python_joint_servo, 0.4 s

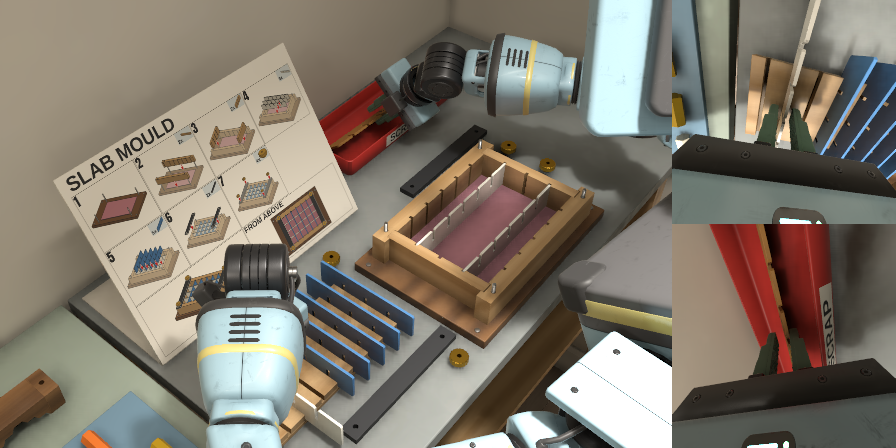R joints 113 14 -86 47 60 -51 -54, 810 -143 33, 67 6 -74, -74 -9 -67, 17. L joints 116 68 -84 110 -90 93 -130, 472 369 43, -1 0 -100, 15 -99 0, 17. Torso joints 371. Base. Camera -92 717 971, 55 -46 -70, -66 -75 -2
right.servo_j([1.975, 0.236, -1.509, 0.823, 1.045, -0.896, -0.934])
right.gripper.move(0.017)
left.servo_j([2.024, 1.186, -1.463, 1.911, -1.576, 1.631, -2.267])
left.gripper.move(0.017)
torso.move(0.371)
base.move(0.000, 0.000, 0.000)

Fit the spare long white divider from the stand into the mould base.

right.servo_j([1.997, 0.304, -1.510, 0.968, 1.019, -0.955, -0.864])
left.servo_j([2.008, 1.192, -1.466, 1.915, -1.586, 1.607, -2.269])
